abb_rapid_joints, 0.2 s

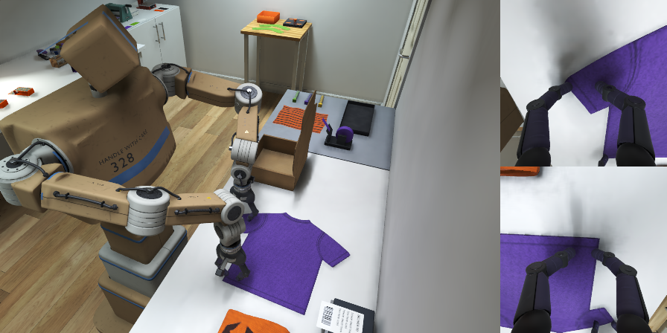R joints 84 -9 -115 49 -67 9 -29, 442 -75 20, 0 0 -100, -100 0 0, 25, tips 0 -21 146, 0 20 147. L joints 84 16 -109 92 -69 -7 -15, 369 161 19, 0 0 -100, 100 0 0, 35, tips 0 26 146, 0 -25 146. Torso joints 510. Base. Camera 721 -575 947, -31 70 -64, 91 40 0
T_ROB_R: MoveAbsJ [84.1,-8.6,-114.5,49.3,-67.4,9.5,-28.9], vmax, fine, tool0;
T_ROB_R: g_MoveTo 24.7;
T_ROB_R: Set_thumb [0.0,-21.2,146.1];
T_ROB_R: Set_index [0.0,20.1,146.8];
T_ROB_L: MoveAbsJ [84.2,16.3,-109.1,91.6,-69.2,-7.2,-14.8], vmax, fine, tool0;
T_ROB_L: g_MoveTo 34.9;
T_ROB_L: Set_thumb [0.0,26.0,145.8];
T_ROB_L: Set_index [0.0,-25.5,146.5];
Set_torso [510.1];
Set_base [0.0,0.0,0.0];

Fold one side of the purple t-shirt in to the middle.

T_ROB_R: MoveAbsJ [83.7,-8.9,-114.8,48.5,-67.1,9.6,-29.3], vmax, fine, tool0;
T_ROB_R: g_MoveTo 24.9;
T_ROB_R: Set_thumb [0.0,-20.6,146.6];
T_ROB_R: Set_index [0.0,20.4,146.9];
T_ROB_L: MoveAbsJ [83.8,16.1,-109.3,91.3,-68.9,-7.4,-15.0], vmax, fine, tool0;
T_ROB_L: g_MoveTo 35.1;
T_ROB_L: Set_thumb [0.0,26.2,145.8];
T_ROB_L: Set_index [0.0,-25.8,146.0];
Set_base [0.1,0.0,0.0];
